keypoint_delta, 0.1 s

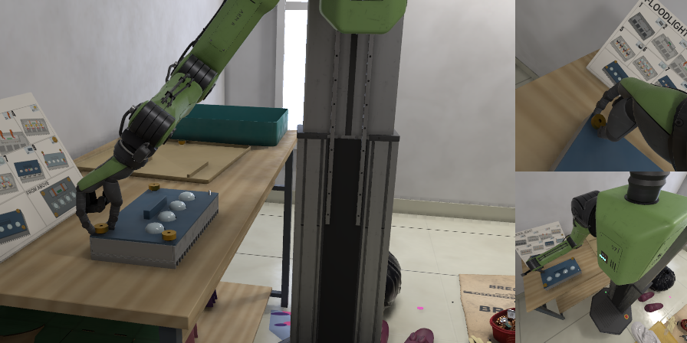R -292 395 955, 1 100 -1, -100 1 4, 7, tips 5 32 124, 25 62 125, 7 45 70, -10 41 62. Base. Camera 461, 0 28 96, 100 -2 0

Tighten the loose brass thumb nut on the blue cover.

R501500500492500500505500500t512507498i493494498m500500499r500500500 B500500500
